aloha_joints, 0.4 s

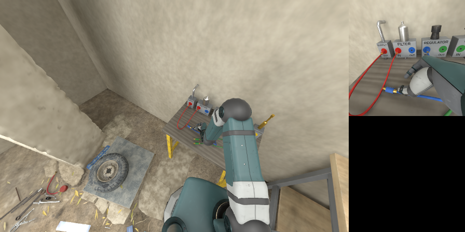R joints -26 58 117 -50 62, 547 284 54, 20 69 -69, 95 -32 -5, 15, tips 15 26 125, 15 68 125, 7 43 74. Torso joints 671. Base. Camera 7 207 856, 55 28 -79, 45 -89 0
[-0.461, 1.010, 2.048, -0.864, 1.083, 0.15, 0.015, 0.026, 0.125, 0.015, 0.068, 0.125, 0.007, 0.043, 0.074, 0.671, 0.000, 0.000, 0.000]

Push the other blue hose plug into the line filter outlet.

[-0.485, 1.064, 2.025, -0.914, 1.025, 0.16, 0.015, 0.026, 0.125, 0.015, 0.068, 0.125, 0.007, 0.043, 0.074, 0.671, 0.000, 0.000, 0.001]
